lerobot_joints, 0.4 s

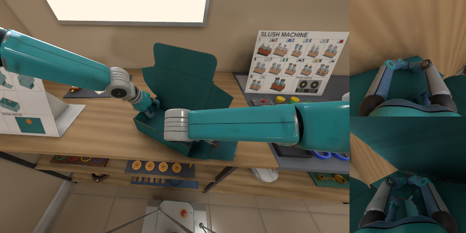R joints 44 4 -84 67 12 -86 -15, 418 -63 831, 50 -32 -81, -8 91 -41, 2, tips 0 -7 122, 7 0 122, 0 8 123, -7 0 122. L joints 57 29 -96 67 52 -28 -89, 522 135 834, 38 -27 -88, 90 33 29, 12, tips 0 5 118, 6 0 119, 0 -20 118, -19 0 120. Torso joints 630. Base. Head 4 49. Camera 152 5 1221, 65 4 -76, 7 -100 0
{"right_j1.pos": 43.9, "right_j2.pos": 3.9, "right_j3.pos": -84.3, "right_j4.pos": 67.3, "right_j5.pos": 12.3, "right_j6.pos": -86.1, "right_j7.pos": -14.9, "right_grip.pos": 1, "right_thumb_x.pos": 0.0, "right_thumb_y.pos": -7.4, "right_thumb_z.pos": 122.3, "right_index_x.pos": 7.2, "right_index_y.pos": 0.0, "right_index_z.pos": 122.3, "right_middle_x.pos": 0.0, "right_middle_y.pos": 7.5, "right_middle_z.pos": 122.9, "right_ring_x.pos": -7.0, "right_ring_y.pos": 0.0, "right_ring_z.pos": 122.0, "left_j1.pos": 57.4, "left_j2.pos": 29.3, "left_j3.pos": -95.9, "left_j4.pos": 67.4, "left_j5.pos": 51.7, "left_j6.pos": -28.1, "left_j7.pos": -88.9, "left_grip.pos": 10, "left_thumb_x.pos": 0.0, "left_thumb_y.pos": 5.2, "left_thumb_z.pos": 118.3, "left_index_x.pos": 6.2, "left_index_y.pos": 0.0, "left_index_z.pos": 118.9, "left_middle_x.pos": 0.0, "left_middle_y.pos": -20.4, "left_middle_z.pos": 118.1, "left_ring_x.pos": -18.8, "left_ring_y.pos": 0.0, "left_ring_z.pos": 120.2, "t1.pos": 630.2, "forward.pos": 0.0, "left.pos": 0.0, "turn_left.pos": 0.0, "pan.pos": 3.8, "tilt.pos": 49.2}

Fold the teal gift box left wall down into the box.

{"right_j1.pos": 43.7, "right_j2.pos": 5.0, "right_j3.pos": -86.4, "right_j4.pos": 68.5, "right_j5.pos": 10.8, "right_j6.pos": -85.8, "right_j7.pos": -15.6, "right_grip.pos": 0, "right_thumb_x.pos": 0.0, "right_thumb_y.pos": 7.9, "right_thumb_z.pos": 112.3, "right_index_x.pos": -14.4, "right_index_y.pos": -0.5, "right_index_z.pos": 107.1, "right_middle_x.pos": 0.0, "right_middle_y.pos": -16.5, "right_middle_z.pos": 106.0, "right_ring_x.pos": 13.4, "right_ring_y.pos": 0.0, "right_ring_z.pos": 107.7, "left_j1.pos": 57.5, "left_j2.pos": 29.3, "left_j3.pos": -96.0, "left_j4.pos": 67.3, "left_j5.pos": 52.2, "left_j6.pos": -28.1, "left_j7.pos": -89.1, "left_grip.pos": 0, "left_thumb_x.pos": 0.0, "left_thumb_y.pos": -8.2, "left_thumb_z.pos": 107.1, "left_index_x.pos": -18.8, "left_index_y.pos": 0.0, "left_index_z.pos": 96.9, "left_middle_x.pos": -1.0, "left_middle_y.pos": -7.4, "left_middle_z.pos": 110.5, "left_ring_x.pos": -1.8, "left_ring_y.pos": 3.0, "left_ring_z.pos": 112.2, "t1.pos": 630.0, "forward.pos": -0.1, "left.pos": 0.0, "turn_left.pos": 0.0, "pan.pos": 4.0, "tilt.pos": 49.1}
